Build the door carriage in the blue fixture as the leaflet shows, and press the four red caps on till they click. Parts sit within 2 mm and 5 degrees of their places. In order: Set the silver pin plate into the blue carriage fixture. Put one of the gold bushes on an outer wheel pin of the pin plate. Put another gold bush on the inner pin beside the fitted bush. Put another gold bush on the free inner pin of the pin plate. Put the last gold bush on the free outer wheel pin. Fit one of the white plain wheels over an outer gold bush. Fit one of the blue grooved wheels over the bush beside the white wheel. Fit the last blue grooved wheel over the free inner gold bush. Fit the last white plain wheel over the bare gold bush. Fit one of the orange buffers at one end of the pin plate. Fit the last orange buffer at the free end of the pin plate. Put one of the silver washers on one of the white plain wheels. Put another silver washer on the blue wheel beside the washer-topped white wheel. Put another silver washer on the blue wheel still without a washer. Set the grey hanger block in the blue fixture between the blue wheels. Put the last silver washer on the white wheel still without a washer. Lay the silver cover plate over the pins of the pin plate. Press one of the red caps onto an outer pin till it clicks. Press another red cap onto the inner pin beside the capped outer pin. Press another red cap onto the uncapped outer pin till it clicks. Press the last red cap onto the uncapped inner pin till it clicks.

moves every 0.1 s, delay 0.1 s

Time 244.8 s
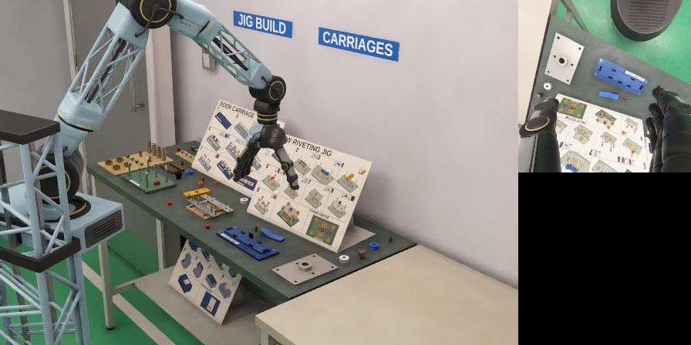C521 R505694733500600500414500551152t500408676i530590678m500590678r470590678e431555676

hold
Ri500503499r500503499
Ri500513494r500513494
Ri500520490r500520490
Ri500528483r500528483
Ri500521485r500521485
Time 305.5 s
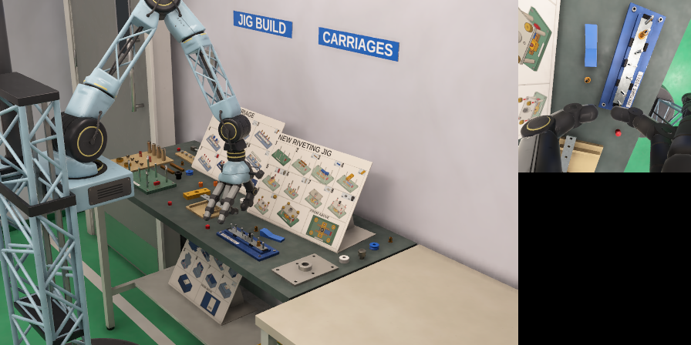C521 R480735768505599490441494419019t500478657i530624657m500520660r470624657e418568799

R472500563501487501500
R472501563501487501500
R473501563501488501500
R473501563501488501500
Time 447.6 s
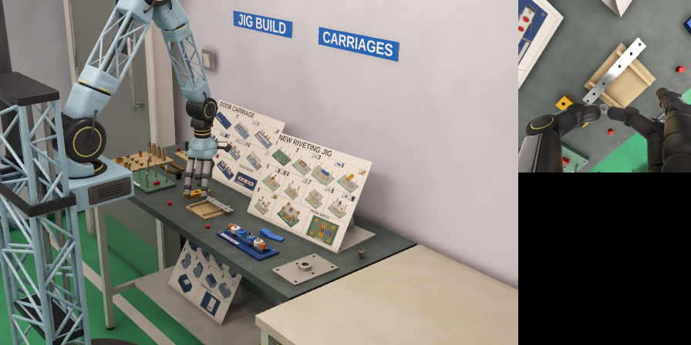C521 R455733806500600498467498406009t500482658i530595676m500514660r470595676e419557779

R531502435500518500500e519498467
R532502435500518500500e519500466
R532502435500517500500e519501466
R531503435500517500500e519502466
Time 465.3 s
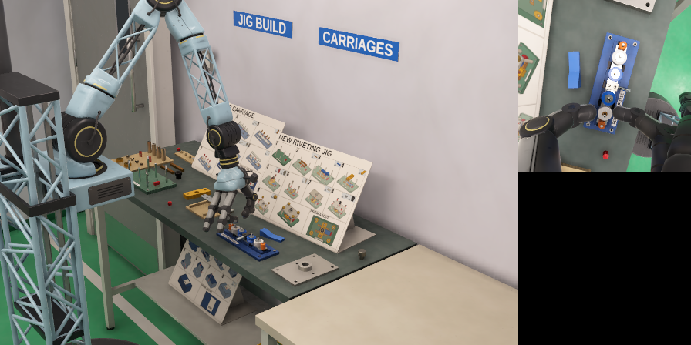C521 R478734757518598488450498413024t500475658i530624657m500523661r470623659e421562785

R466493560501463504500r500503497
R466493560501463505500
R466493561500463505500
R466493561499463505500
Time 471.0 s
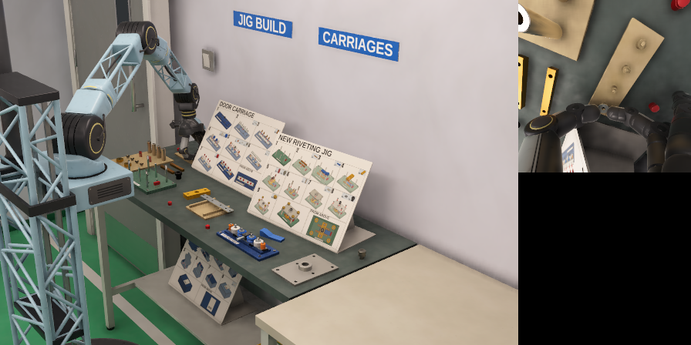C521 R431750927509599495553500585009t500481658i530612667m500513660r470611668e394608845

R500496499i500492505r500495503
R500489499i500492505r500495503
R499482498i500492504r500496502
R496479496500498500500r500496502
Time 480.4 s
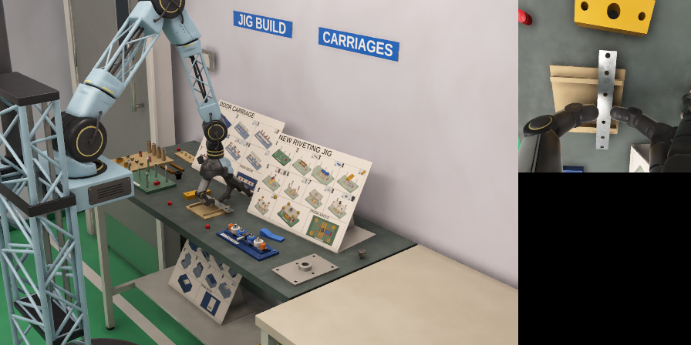C521 R461749809500600500579500561016t500479659i530624657m500518661r470625657e423570797

Rt500505496i500496504m500489494r500494505
Rt500510493i500493506m500483489r500493506
Ri500492506m500482489r500493506
Rt500512493i500492506m500480489r500492506
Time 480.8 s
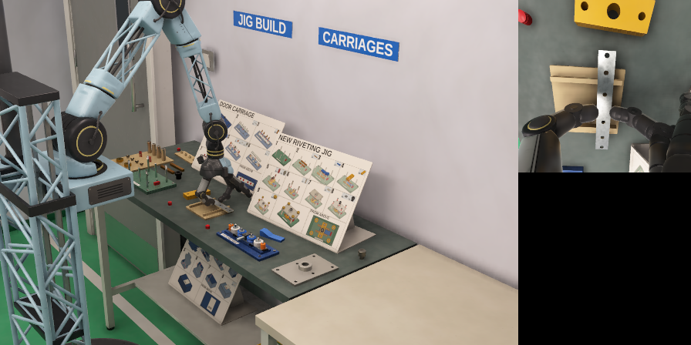C521 R461749809500600500579500561016t500479658i530618662m500518660r470619662e423570797

Ri500492506r500492506
Ri500492505r500492506
Ri500492505r500492505
Ri500492505r500492505
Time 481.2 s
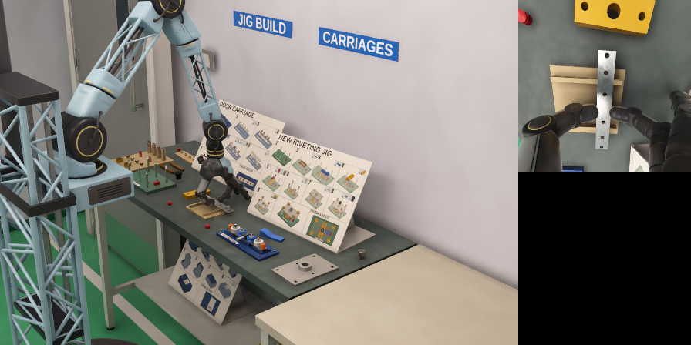C521 R461749809500600500579500561016t500478658i530609668m500518660r470611668e423570798

Ri500492505r500494504
Ri500492505r500493504
Ri500491504r500496502
R500499500
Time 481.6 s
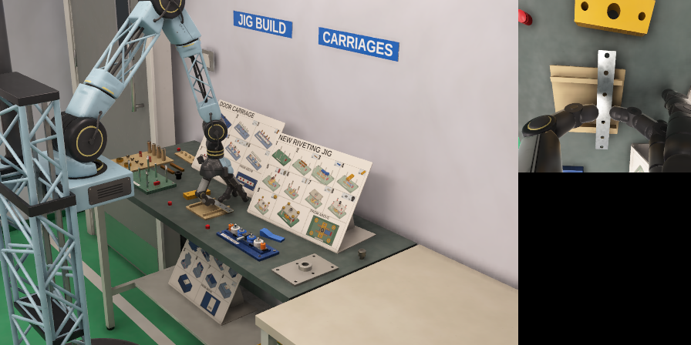C521 R461749809500600500579500561016t500478658i530599675m500518660r470601674e423570798

R499493500i500496502r500498501
R499486499
R498480494500499499500
R496477486500497499500
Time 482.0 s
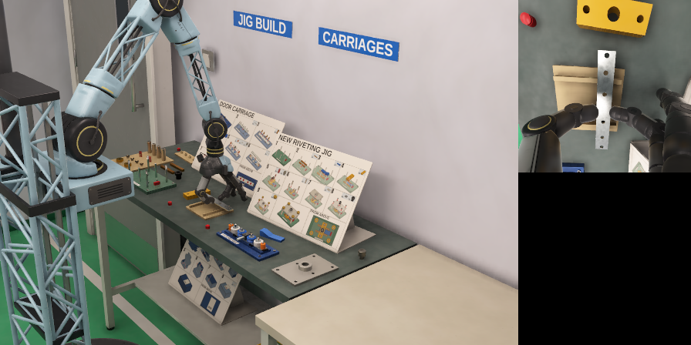C521 R460745809500600500579500561016t500478659i530595676m500518660r470599675e420567795

R492477468500495499500
R492478452500493498500
R501483443500494498500
R513489442
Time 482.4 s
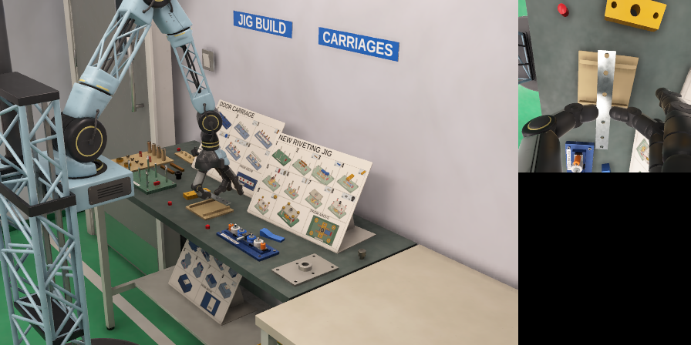C521 R458735791503600501574497568016t500478659i530595676m500518660r470599675e417557780

R524495443500501501500e517496467
R531498444500503501500
R535499444499503501500
R538500442499503501500
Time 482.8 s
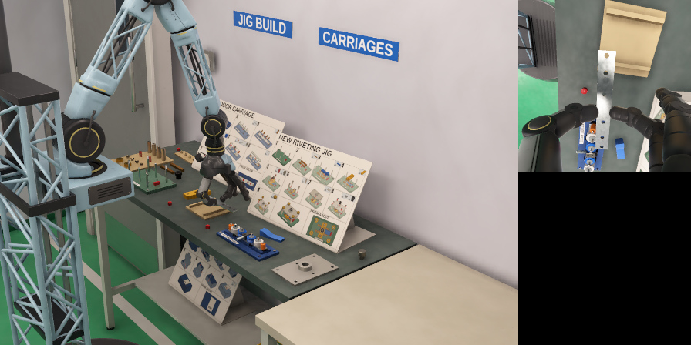C521 R468734770502600501575498566016t500478659i530595676m500518660r470599675e425557766

R538501443499504501500
R537502445499504501500
R531505454499503501500
R524509464
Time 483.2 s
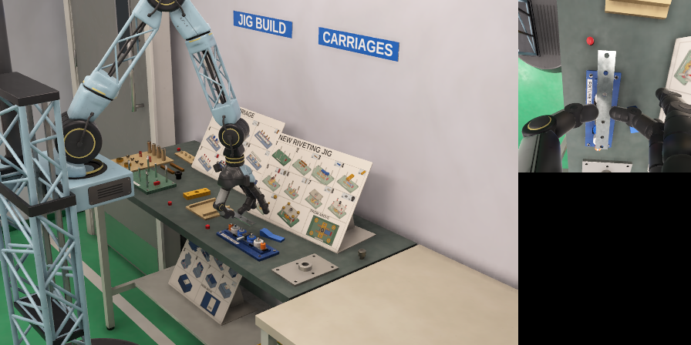C521 R485735745500600500578500562016t500478659i530595676m500518660r470599675e436561754

R514512479500502500500
R506512492
R501509499
hold
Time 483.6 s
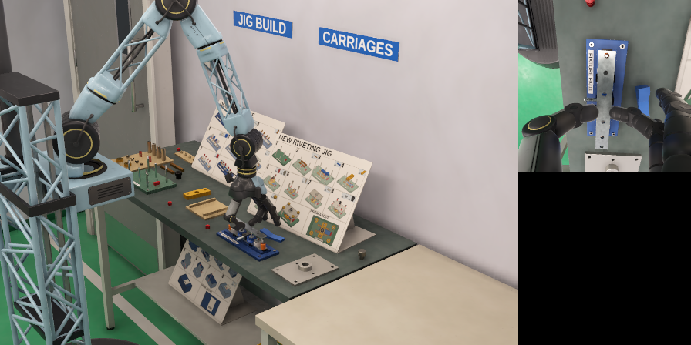C521 R489740739499600501579500561016t500478659i530595676m500518660r470599675e442565750

hold
hold
R500501500
R500502500
R500504500
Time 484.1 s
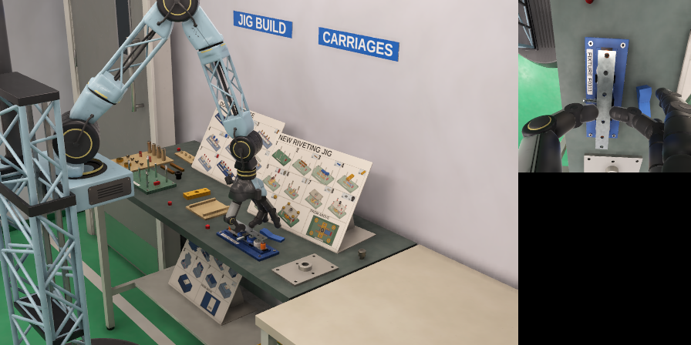C521 R489740739500600500579500561016t500478659i530595676m500518660r470599675e442565750

R500504501
R500504501
R500504500
R500504500
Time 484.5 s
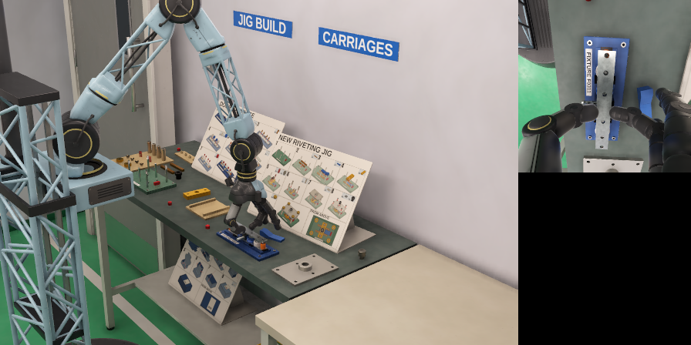C521 R489742739500600500579500561016t500478659i530595676m500518660r470599675e444566750

R500504500
hold
hold
hold
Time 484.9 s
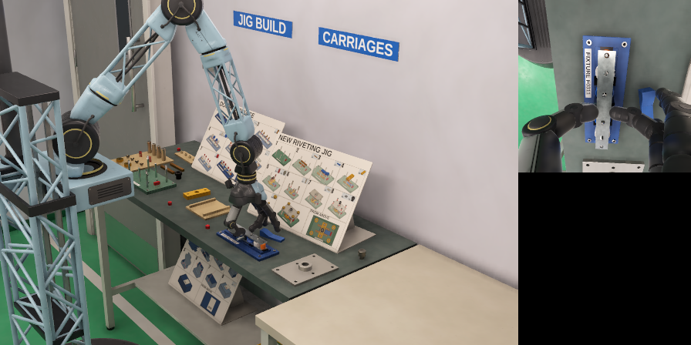C521 R489743739500600500579500561016t500478659i530595676m500518660r470599675e445567750

R500500500500499500500t500509495m500487493r500499500
Rt500502499m500497499r500499500
Rt500499500m500501500r500501500
Rr500501500
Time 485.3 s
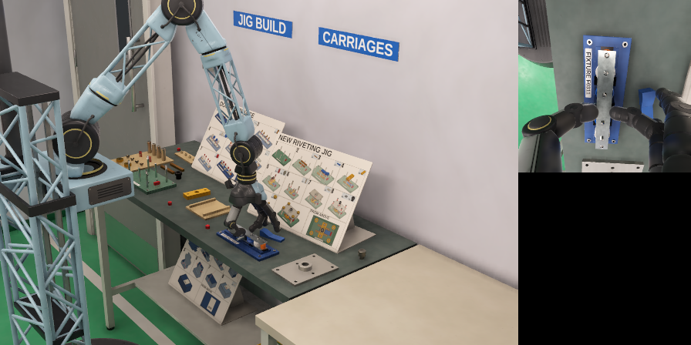C521 R489743739500600500579500562016t500478659i530595676m500518660r470599675e445567750

Rt500498500m500502500
Rt500497500i500507497m500503500r500506497
R500499500i500517491m500504500r500513492
R500497500i500518489r500513491
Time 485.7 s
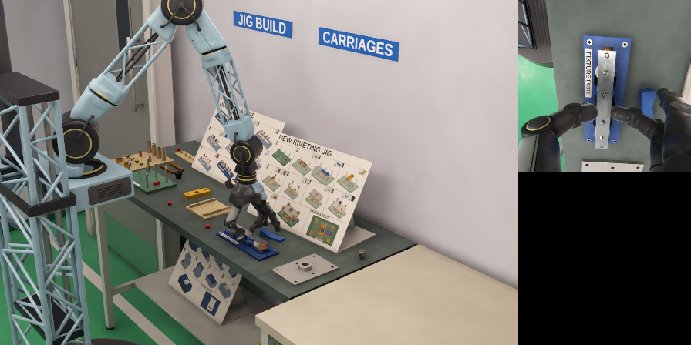C521 R489743739500600500579500562022t500476658i530606671m500521660r470607670e445567750

R500491500i500515490r500511492
R499485500i500513490r500513490e488491506
R494482504i500511491r500512491
R487484512
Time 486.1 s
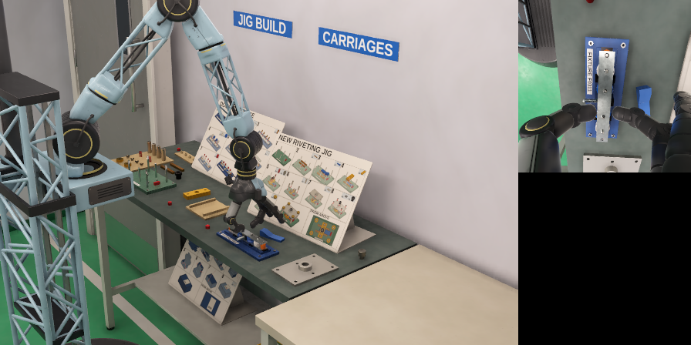C521 R487737740500600501579500562024t500475658i530622659m500522660r470622659e440564751

R476490523500501500500i500504496
R464497533r500501499
R455502540
R453506542
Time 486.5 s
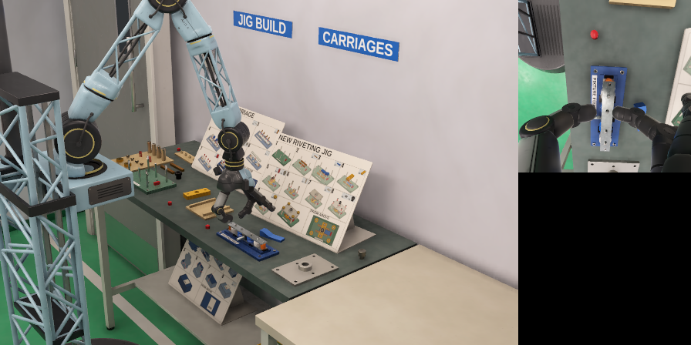C521 R474736752500600500579500561024t500475658i530624657m500522660r470624657e432559758

R455509541i500501500
R459513537
R469517527
R481521517
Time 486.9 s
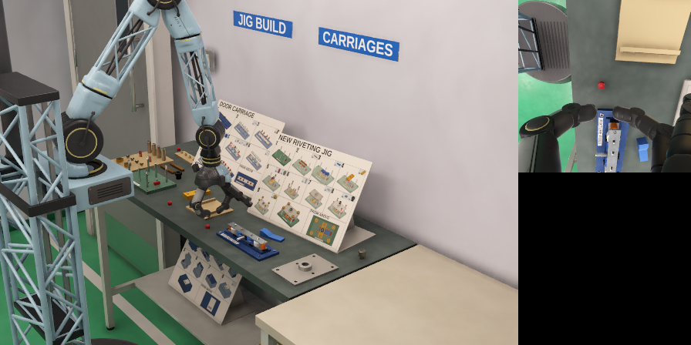C521 R458741767500600500579500561024t500475658i530625656m500522660r470624657e429559766

R492519508
R498514503
R500506500
R500502500
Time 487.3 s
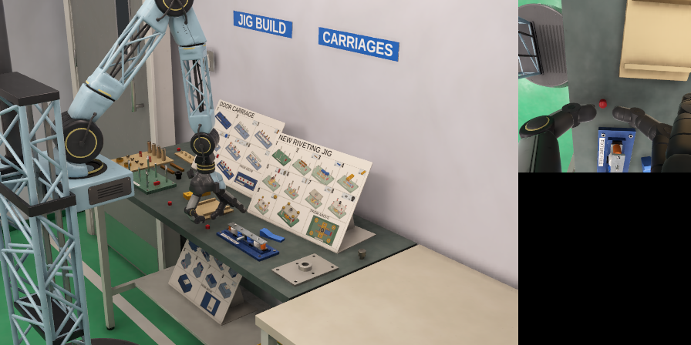C521 R455747769500600500579500561024t500475658i530625657m500522660r470624657e435563767

hold
hold
R500506497
R500512496
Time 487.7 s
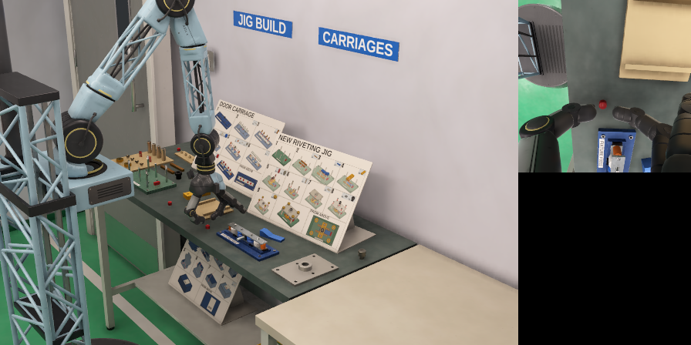C521 R455748769500600500579500561024t500475658i530625657m500522660r470624657e437564766

R500512497
R500508499
hold
hold
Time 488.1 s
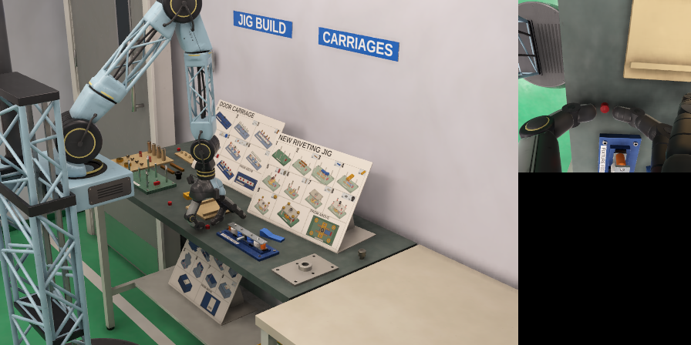C521 R455752768500600500579500561024t500475658i530625657m500522660r470624657e441567765

R500500500
hold
Rt500502500m500498500
Rt500506500m500495500
R500501500m500495500
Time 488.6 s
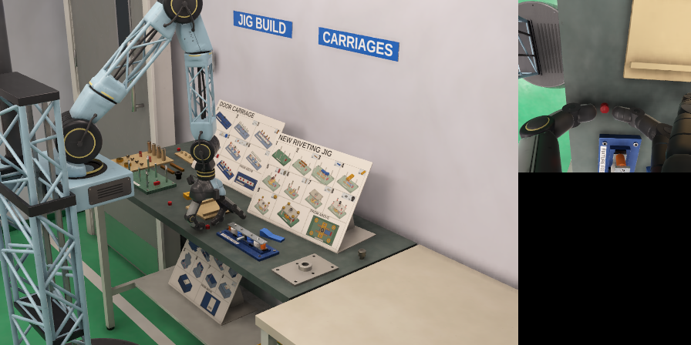C521 R455752768500600500579500561018t500478658i530625657m500519660r470624657e441567764

Rm500495500
Rt500504500m500495500
Rm500495500
Rt500504499m500495499
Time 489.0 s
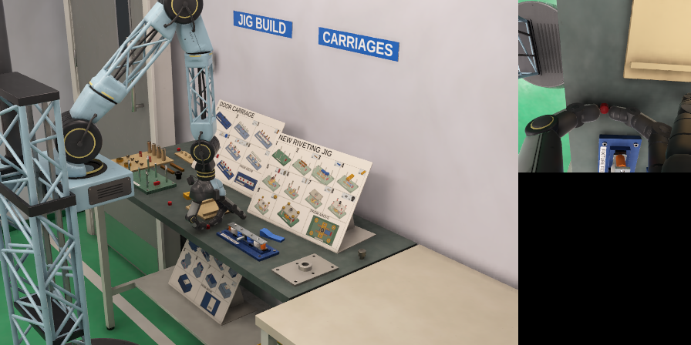C521 R455752768500600500579500561010t500482659i530625657m500515661r470624657e441568764

Rt500500499m500499499
Rt500502498i500498502m500495497r500497502
Ri500496504r500495504
Rt500503498i500495504m500495498r500493506
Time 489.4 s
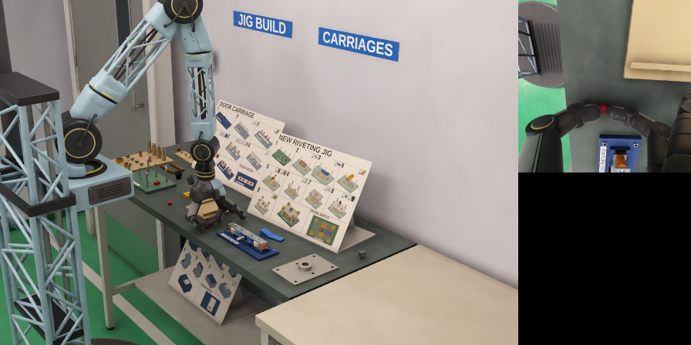C521 R455752768500600500579500561008t500482658i530623658m500513660r470621659e441567764

Ri500495504r500494505
Ri500496503r500493505
Ri500494504m500494498
Rt500504498i500493505m500493497r500494504
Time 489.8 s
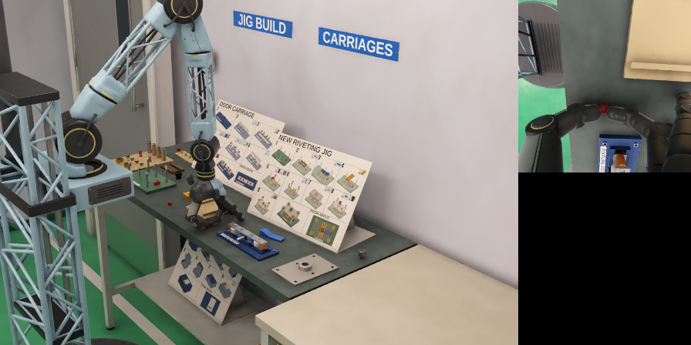C521 R455752768500600500579500561008t500482658i530617663m500513660r470613666e441567764

Ri500492505r500494504
Rt500505497i500492505m500492496r500493504
R500499500t500506497i500492505m500491496r500493504
R500493499i500493504m500490495r500493504
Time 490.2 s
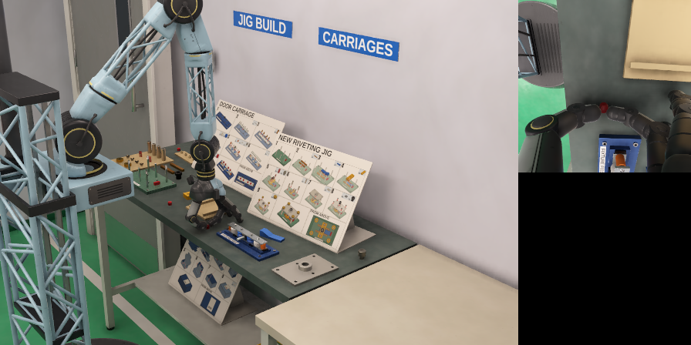C521 R455751768500600501579499561008t500482658i530607670m500513660r470607669e441567764

R501485499t500507497i500493504r500494504
R506477496i500493504m500489494r500494504
R514473490t500508496i500493504m500488494r500493504
R527472481e477485500
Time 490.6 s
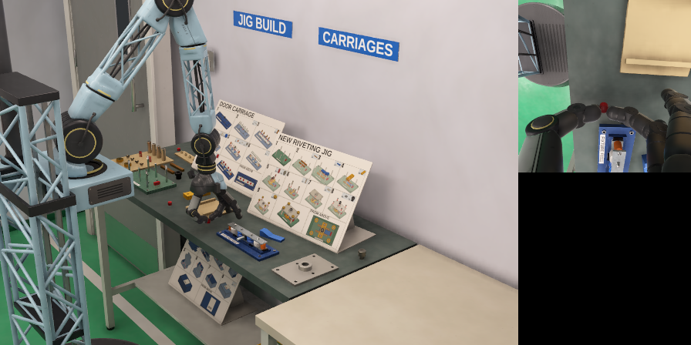C521 R458743766500600501579499561007t500482658i530600674m500513660r470600674e433561764

R538474474i500496502r500496502e485490497
R541479472499500500500i500497501m500488493r500497501e495495492
R538486472e504500490
R530497478
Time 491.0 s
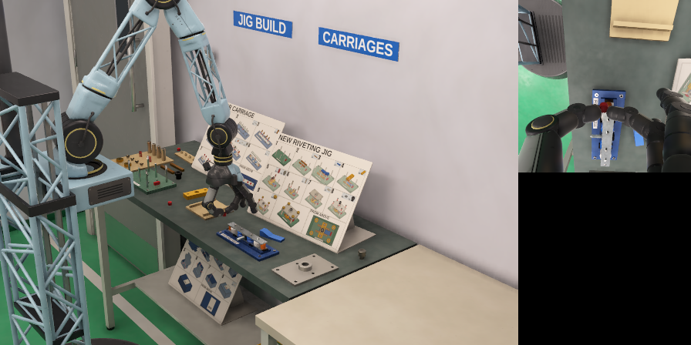C521 R476734754500600500579500561007t500483658i530595676m500513660r470595676e429558760

R521506485
R511511492
R504511498
R499507500
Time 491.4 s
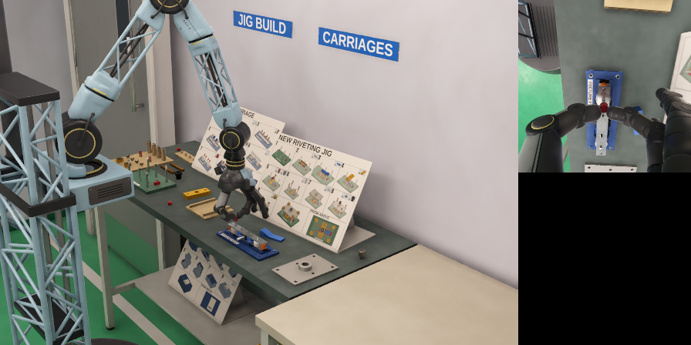C521 R480738751500600500579500561007t500483658i530595676m500513660r470595676e435561759

hold
hold
hold
hold
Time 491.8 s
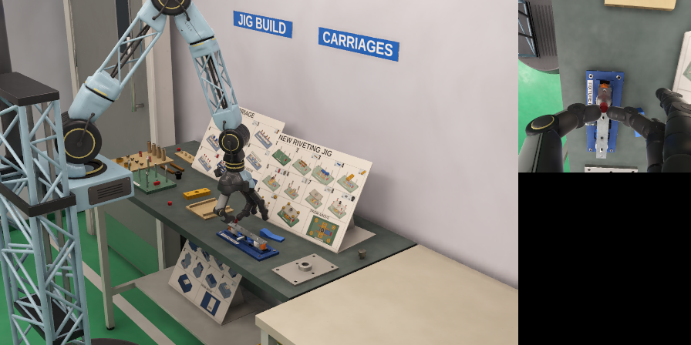C521 R480738751500600500579500561007t500483658i530595676m500513660r470595676e436562759

R500501500
R500503499
R501504499
R501504499
R500504500
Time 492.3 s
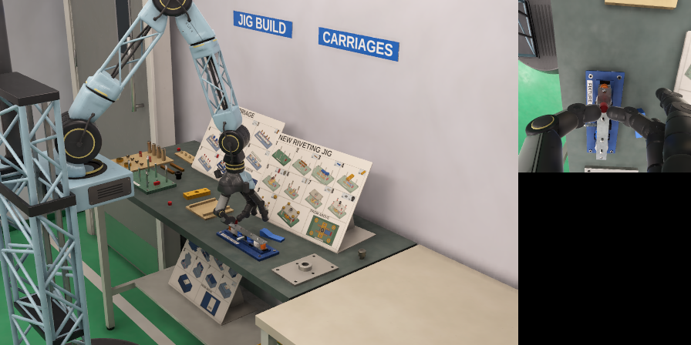C521 R480740751500600500579500561007t500483658i530595676m500513660r470595676e437563758

R500504500
hold
hold
hold
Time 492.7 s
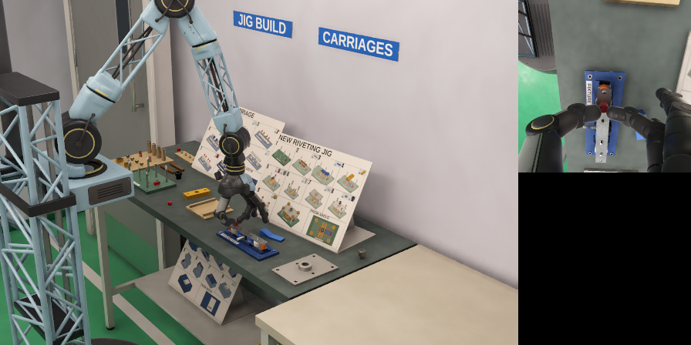C521 R480741751500600500579500561007t500483658i530595676m500513660r470595676e438563758

hold
R500502500t500512493i500502499m500481488r500502499
R500504500t500516490m500474482
R500505500t500517490i500501500r500501500
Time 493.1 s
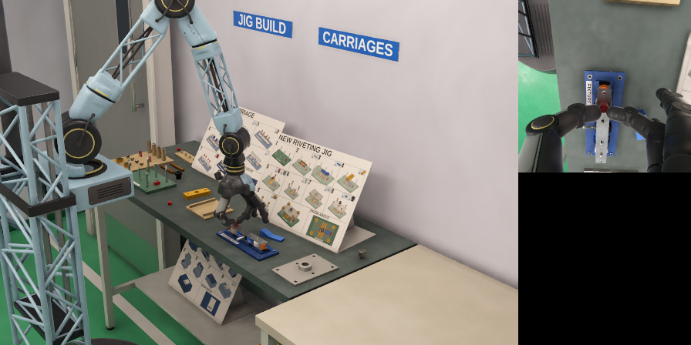C521 R480741751500600500579500561007t500483658i530596675m500513660r470597675e438564758

R500506500i500499501r500499501
R500508500m500473482
R500509500
hold
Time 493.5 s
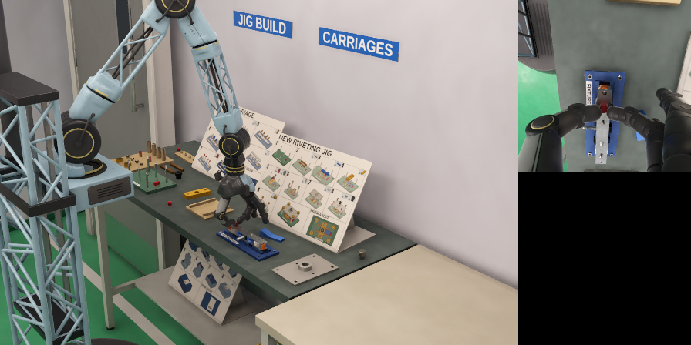C521 R480741751500600500579500561008t500483658i530595676m500513660r470595676e439564758

R500508500
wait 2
R500503500t500509495m500485492
R500499500t500500501m500499500
R500499500t500499500m500501500
hold
Rt500498500
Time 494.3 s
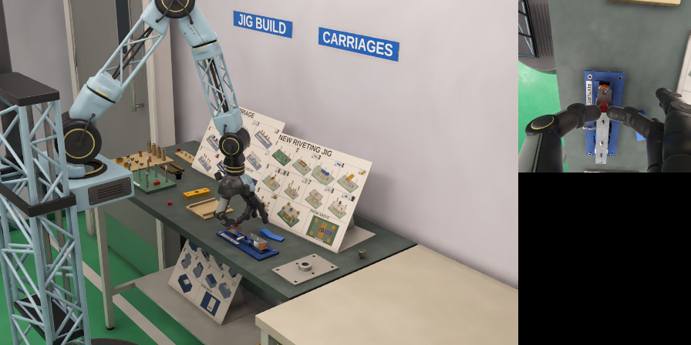C521 R480741751500600500579500561009t500482658i530595676m500514660r470595676e438564758

Rm500502500
Rt500496500i500510495m500506500r500510495
Ri500517491r500517491
Ri500520488r500518489
Ri500516489r500514491
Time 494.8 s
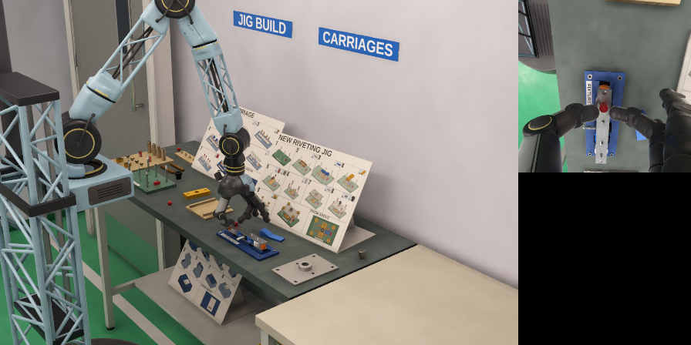C521 R480741751500600500579500561018t500478658i530610668m500519660r470610668e438564758

R500499500i500512491r500510492
R500493500i500509493r500510492
R499486501r500507494
R495483508500501500500i500502498
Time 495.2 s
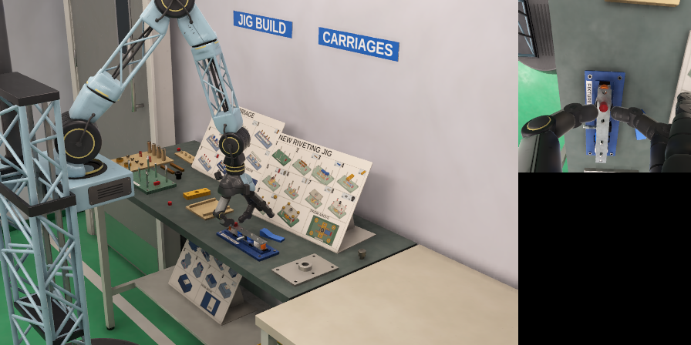C521 R480738751500600500579500561019t500478658i530623659m500520660r470623658e436562758

R490484518500503500500t500501500i500502498r500501499
R482488534500505500500r500503497
R475491548501507500500i500503497e475491523
R469494557501508500500e476491519
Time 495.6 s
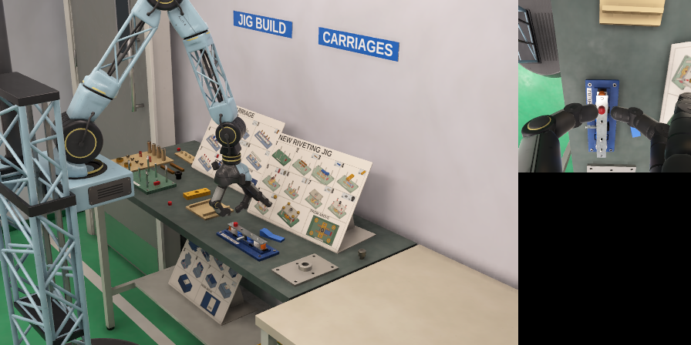C521 R473733764500600501583499555018t500478658i530622659m500520660r470622659e426557765

R467494561501509500500e477492515
R466495563501509500500i500504496e478493515
R466495564501509499500e479495516
R467495563501509499500e481496516
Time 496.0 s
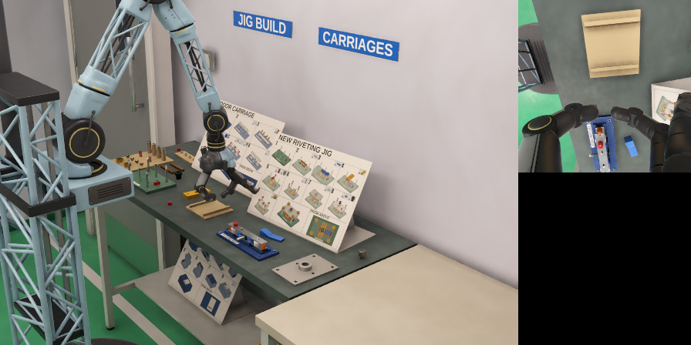C521 R459731790502600501590498544018t500478658i530622659m500520660r470622659e416554773

R467495561501510500500e483498516
R468496560502510500500e485500517
R468496561502509500500e486501517
R467496561502509500500e488502517
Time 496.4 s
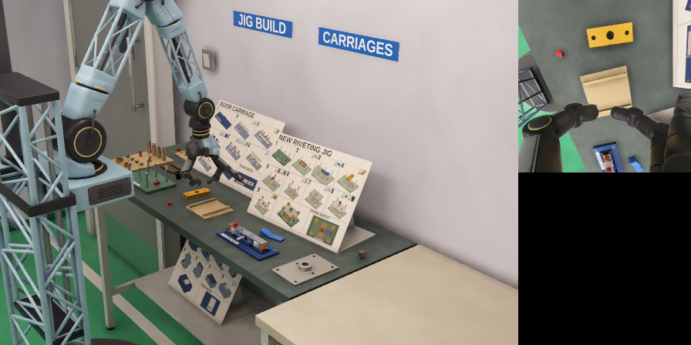C521 R446729816503600502595497531018t500478658i530622659m500520660r470622659e408554781

R467496562501510500500e491504518
R468496561501510500500e493506519
R469496560501509499500e489507522
R469496560502509499500e482508527
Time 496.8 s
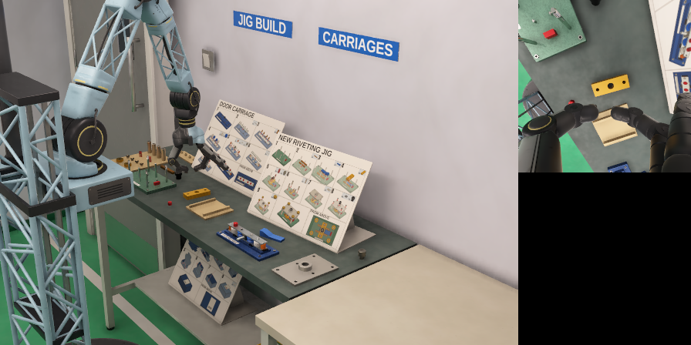C521 R432727842504600502598495518018t500478658i530622659m500520660r470622659e404556790

R468497561502509500500e477509531
R467497563501509500500e475511533
R468497564501509499500
R468497564501509499500
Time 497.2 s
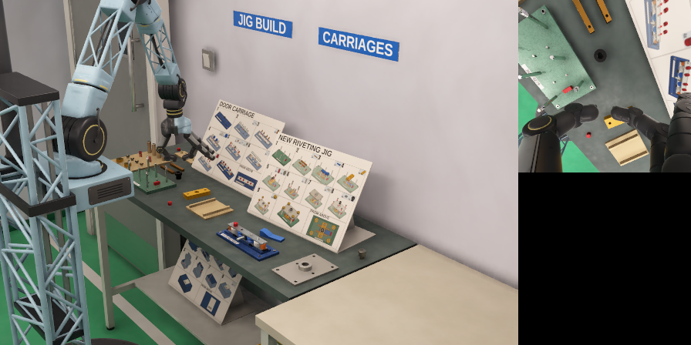C521 R419726868506600502600494505018t500478658i530622659m500520660r470622659e393561804

R469498564501509500500
R471498565501509500500
R473499566501509499500
R475501568501509499500
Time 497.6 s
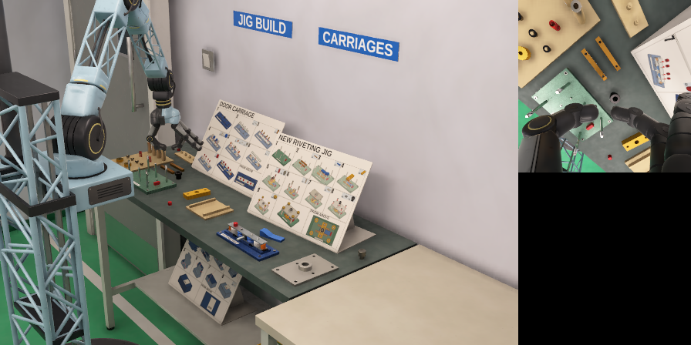C521 R407725896506600501599494491018t500478658i530622659m500520660r470622659e383570819

R480504569501509500500
R487507568501509501500e495539536
R495510567501509501500
R501513564501508502500
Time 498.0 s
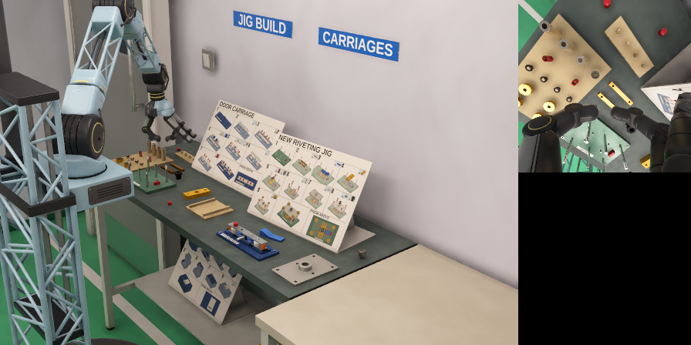C521 R401728925506600500597494477018t500478658i530622659m500520660r470622659e380587835

R507515560501507502500
R513517554501506502500
R515517547501506502500
R515518541501505503500
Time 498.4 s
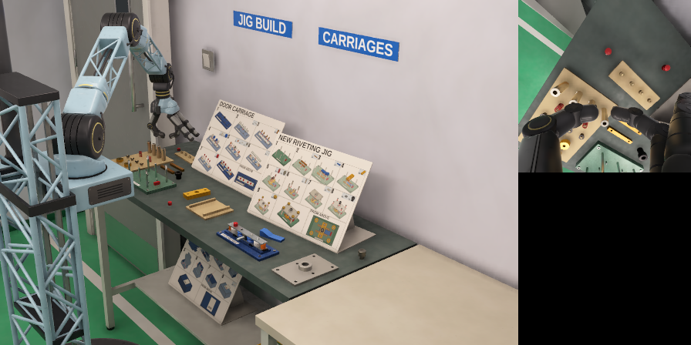C521 R403734946504600499595496469018t500478658i530622659m500520660r470622659e383610848

R515518538501504502500
R514521532501504502500
R512524526502503501500
R509521514502502501500
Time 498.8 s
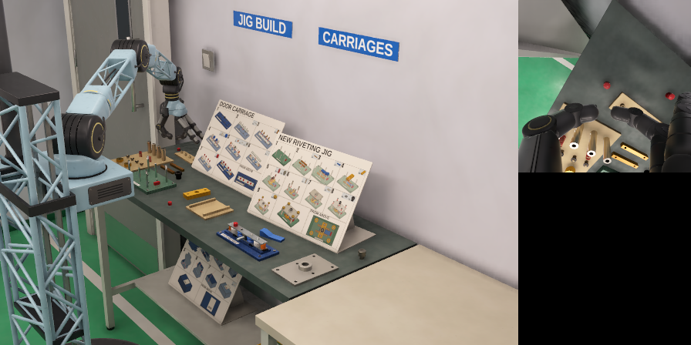C521 R409743962500600499593499463018t500478658i530622659m500520660r470622659e387634856

R504516505
R501508500
hold
hold
